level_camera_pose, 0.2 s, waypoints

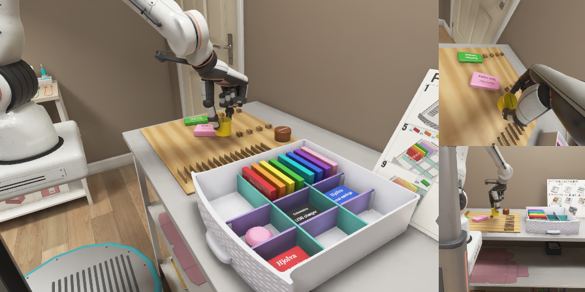R -7 308 785, 4 100 -1, 57 -1 82, 25, tips 21 34 176, 22 100 178, 9 61 94, -14 58 84, -30 58 75. Base. Camera 406, -2 45 89, 100 5 0
R498577446504600499557499582025t500500500i500500500m500500500r500500500l500500500 B500500500

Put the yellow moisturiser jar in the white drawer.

R501566439504600498563499578010t501515497i501487497m500501496r500501497l500501497
